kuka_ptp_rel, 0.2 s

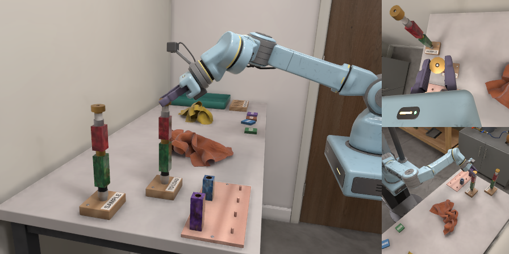R joints 10 74 91 98 79 -88 106, 651 335 243, 78 22 -58, 27 -96 0, 28. Torso joints 525. Base. Camera 420 1055 399, 21 -93 -29, -97 -23 3

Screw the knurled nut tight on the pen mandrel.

PTP_REL {A1 -1.02, A2 -0.34, A3 -0.45, A4 -0.56, A5 1.25, A6 -3.32, A7 3.68}
GRIP(0.3)
